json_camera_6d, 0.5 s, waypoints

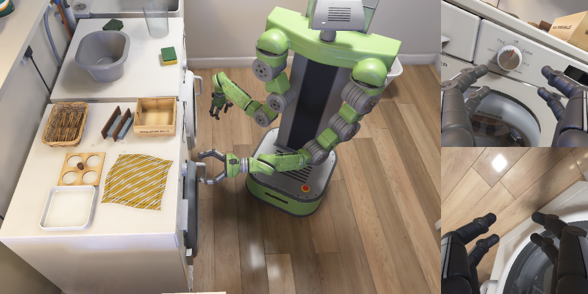R -7 -197 2033, -3 59 80, -62 62 -48, 50, tips 18 -33 146, 18 33 147, -18 33 147, -18 -33 146. L -73 80 1385, -100 5 1, -4 -96 29, 77, tips 19 46 147, 18 -46 147, -18 -47 147, -18 46 147. Base. Camera 1914, 0 -61 -79
{"right": {"position": [-0.007, -0.197, 2.033], "rotation": [0.788, 0.508, -0.348, -0.615, 0.625, -0.481], "gripper": 0.050, "thumb": [0.018, -0.033, 0.146], "index": [0.018, 0.033, 0.147], "middle": [-0.018, 0.033, 0.147], "ring": [-0.018, -0.033, 0.146]}, "left": {"position": [-0.073, 0.080, 1.385], "rotation": [-0.026, -0.287, -0.958, -0.043, -0.957, 0.288], "gripper": 0.077, "thumb": [0.019, 0.046, 0.147], "index": [0.018, -0.046, 0.147], "middle": [-0.018, -0.047, 0.147], "ring": [-0.018, 0.046, 0.147]}, "base": [0.000, 0.000, 0.000]}

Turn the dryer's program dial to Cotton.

{"right": {"position": [-0.007, -0.197, 2.033], "rotation": [0.788, 0.507, -0.349, -0.615, 0.624, -0.481], "gripper": 0.051, "thumb": [0.018, -0.034, 0.146], "index": [0.018, 0.033, 0.147], "middle": [-0.018, 0.033, 0.147], "ring": [-0.018, -0.034, 0.147]}, "left": {"position": [-0.085, 0.084, 1.367], "rotation": [0.017, -0.263, -0.965, -0.035, -0.964, 0.262], "gripper": 0.076, "thumb": [0.019, 0.046, 0.147], "index": [0.018, -0.046, 0.147], "middle": [-0.018, -0.047, 0.147], "ring": [-0.018, 0.046, 0.146]}, "base": [0.000, 0.000, 0.000]}
